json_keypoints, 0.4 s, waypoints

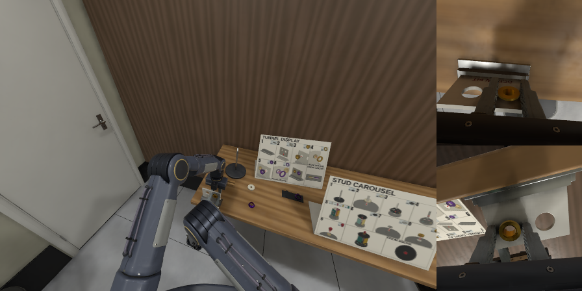R 544 69 63, 97 -26 0, 26 95 15, 36. L 572 62 66, -4 1 -100, -27 -96 0, 29. Base. Camera 61 9 774, 81 7 -59, 9 -100 0
{"right": {"points": [428.0, 100.3, 63.3, 536.7, 42.4, 58.8, 551.1, 95.6, 67.4]}, "left": {"points": [576.2, 61.2, 185.8, 565.5, 38.8, 65.9, 578.5, 85.8, 65.9]}, "base": [0.0, 0.0, 0.000]}

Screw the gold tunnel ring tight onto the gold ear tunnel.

{"right": {"points": [427.8, 101.2, 63.1, 538.2, 49.7, 81.5, 548.9, 89.5, 43.8]}, "left": {"points": [577.0, 61.9, 185.9, 570.3, 52.9, 66.0, 575.6, 72.5, 65.9]}, "base": [0.3, -0.2, 0.000]}
